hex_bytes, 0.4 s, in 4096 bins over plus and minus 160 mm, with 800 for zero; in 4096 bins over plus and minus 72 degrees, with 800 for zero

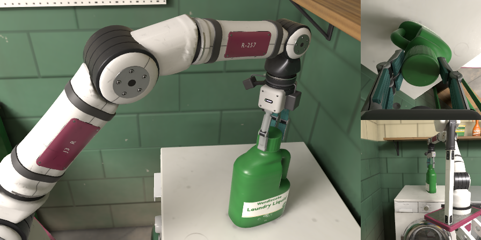R 217 452 625, 0 100 0, -66 0 -76, 56. Camera 1574, 0 54 84, 100 0 0

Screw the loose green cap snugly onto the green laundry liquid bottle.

8007FE7DA8068047FD6C3
